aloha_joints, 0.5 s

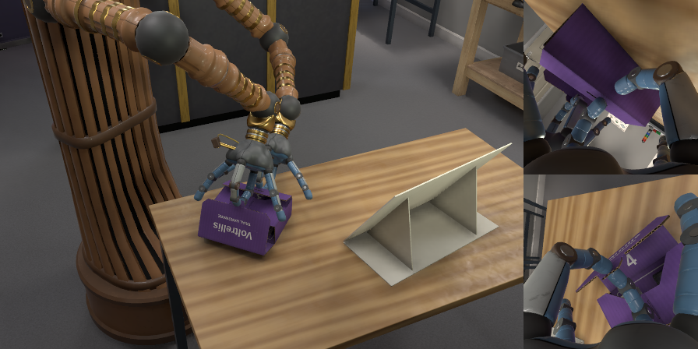R joints 11 95 -132 100 77 -91 -10, 621 -180 123, 15 -68 -72, -16 70 -69, 0, tips 0 -10 162, 116 0 177, 0 6 161, -126 0 173. L joints 64 49 -113 106 79 -35 -43, 585 -24 63, 20 -81 -54, -13 53 -84, 25, tips 0 22 163, 146 0 158, 0 -23 163, -146 0 157. Torso joints 400. Base. Camera 1301 -1022 1010, -47 66 -59, 82 58 0
[1.110, 0.847, -1.969, 1.847, 1.375, -0.604, -0.750, 0.13, 0.000, 0.022, 0.163, 0.146, 0.000, 0.158, 0.000, -0.023, 0.163, -0.146, 0.000, 0.157, 0.190, 1.652, -2.300, 1.749, 1.350, -1.591, -0.183, 0.00, 0.000, -0.010, 0.162, 0.116, 0.000, 0.177, 0.000, 0.006, 0.161, -0.126, 0.000, 0.173, 0.400, 0.000, 0.000, 0.000]

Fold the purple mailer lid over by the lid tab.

[1.107, 0.846, -1.970, 1.844, 1.371, -0.604, -0.749, 0.11, 0.000, 0.022, 0.163, 0.146, 0.000, 0.158, 0.000, -0.019, 0.162, -0.146, 0.000, 0.157, 0.288, 1.716, -2.264, 1.826, 1.348, -1.554, -0.225, 0.00, 0.000, 0.005, 0.150, 0.116, 0.000, 0.177, 0.000, -0.013, 0.143, -0.128, 0.000, 0.171, 0.400, 0.000, 0.000, -0.001]
